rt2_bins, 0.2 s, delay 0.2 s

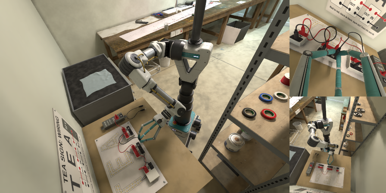R 596 -104 76, 79 -43 -44, -48 -88 -2, 6, tips 0 -14 199, 4 6 197, -5 6 197. Base. Camera 860 178 835, -56 -42 -72, -50 86 -11

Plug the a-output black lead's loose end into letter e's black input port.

0 128 128 126 128 127 128 255 128 128 128 128 128 128 128 128 128 128 128 128
